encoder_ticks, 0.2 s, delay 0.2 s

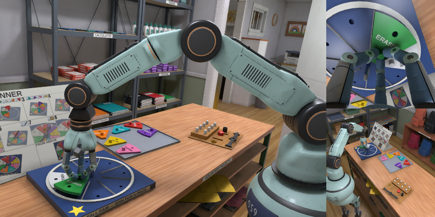R joints 16 51 69 2 54 15, 599 -170 66, 0 0 -100, 85 -53 0, 9, tips 0 -12 146, 11 6 146, -10 6 146. Torso joints 306. Base. Camera 570 582 502, -26 -93 -27, -97 24 10
2226,2629,2838,2070,2661,2224,9,0,-12,146,11,6,146,-10,6,146,306,0,0,2048

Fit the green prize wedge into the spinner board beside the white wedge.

2230,2634,2849,2086,2640,2205,0,0,-2,141,-2,-1,138,4,-2,138,306,0,0,2048
